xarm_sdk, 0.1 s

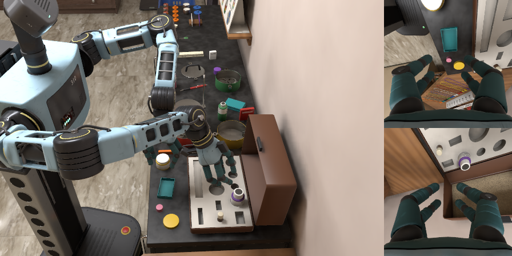R 621 -84 212, 49 -6 -87, 11 99 -1, 30, tips 19 -23 131, 19 23 131, -19 22 131, -19 -22 131. L 408 -6 147, 1 -24 -97, 100 1 1, 57, tips 18 36 131, 19 -36 131, -19 -36 131, -19 35 131. Base. Camera 666 -759 1013, -15 72 -68, 98 21 0
right.set_servo_cartesian([621.4, -83.9, 211.9, -179.5, 29.9, 173.9])
right.set_gripper_position(226)
right.move_thumb(18.6, -22.9, 131.0)
right.move_index(18.6, 23.0, 130.8)
right.move_middle(-18.6, 22.3, 130.7)
right.move_ring(-18.6, -22.3, 130.6)
left.set_servo_cartesian([407.7, -6.3, 147.4, 179.7, 13.9, 90.5])
left.set_gripper_position(431)
left.move_thumb(18.4, 36.5, 130.9)
left.move_index(18.6, -36.3, 131.2)
left.move_middle(-18.6, -35.9, 131.3)
left.move_ring(-18.6, 35.3, 130.8)
base.move(0.0, 0.0, 0.0)

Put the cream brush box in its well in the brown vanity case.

right.set_servo_cartesian([621.3, -84.0, 212.3, -179.5, 29.9, 173.9])
right.move_thumb(18.6, -23.6, 131.0)
right.move_middle(-18.6, 22.6, 130.8)
right.move_ring(-18.6, -22.6, 130.7)
left.set_servo_cartesian([350.3, 4.0, 146.8, 180.1, 5.7, 81.0])
left.set_gripper_position(428)
left.move_index(18.6, -36.0, 131.2)
left.move_middle(-18.6, -35.2, 130.7)
left.move_ring(-18.6, 35.7, 130.8)
base.move(0.0, 0.1, 0.0)
